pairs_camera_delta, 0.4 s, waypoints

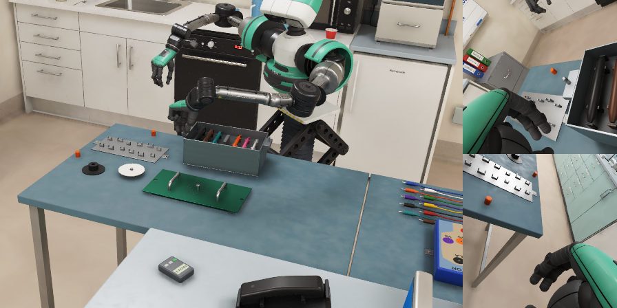R -280 -298 2291, -5 89 45, -68 29 -67, 25, tips 15 27 125, 24 67 126, 6 66 125, -10 40 66, -21 39 60. L -160 -78 1819, -23 85 47, 50 52 -70, 15, tips 15 -32 125, 24 -62 126, 6 -62 126, -10 -40 66, -22 -39 60. Base. Camera 1750, 6 -89 -45

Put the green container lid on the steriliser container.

R: position x=-2 y=+1 z=+0 rotation rx=+0.0 ry=+0.1 rz=-0.2 grip=+1 thumb thumb_x=+0 thumb_y=+0 thumb_z=+0 index index_x=+0 index_y=+1 index_z=+0 middle middle_x=+0 middle_y=+0 middle_z=+0 ring ring_x=+0 ring_y=+0 ring_z=+0 little little_x=+0 little_y=+0 little_z=+0 | L: position x=-2 y=+1 z=+0 rotation rx=+0.1 ry=+0.0 rz=-0.1 grip=+1 thumb thumb_x=+0 thumb_y=-1 thumb_z=+0 index index_x=+0 index_y=+0 index_z=+0 middle middle_x=+0 middle_y=+0 middle_z=+0 ring ring_x=+0 ring_y=+0 ring_z=+0 little little_x=+0 little_y=+0 little_z=+0 | base forward=+53 left=-56 turn_left=+10.9
